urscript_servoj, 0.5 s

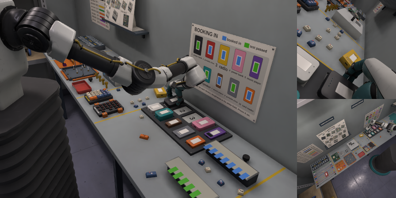R joints 26 51 50 89 -73 -80, 455 -560 37, 15 6 -99, 74 65 16, 50, tips 15 14 124, 23 79 125, 7 79 125, -10 43 56, -22 41 51. Torso joints 376. Base. Camera -613 -610 634, 86 15 -49, 17 -98 1
servoj([0.4564, 0.8974, 0.8792, 1.5584, -1.2679, -1.3959])
rq_move(122)
set_thumb([0.015, 0.014, 0.124])
set_index([0.023, 0.079, 0.125])
set_middle([0.007, 0.079, 0.125])
set_ring([-0.010, 0.043, 0.056])
set_little([-0.022, 0.041, 0.051])
set_torso([0.376])
set_base([0.000, 0.000, 0.0000])

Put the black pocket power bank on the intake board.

servoj([0.5904, 0.8334, 0.7688, 1.3598, -1.3575, -1.3664])
rq_move(162)
set_thumb([0.018, 0.047, 0.116])
set_index([0.022, 0.060, 0.121])
set_middle([0.007, 0.063, 0.121])
set_little([-0.021, 0.041, 0.051])
set_base([0.000, 0.000, 0.0001])
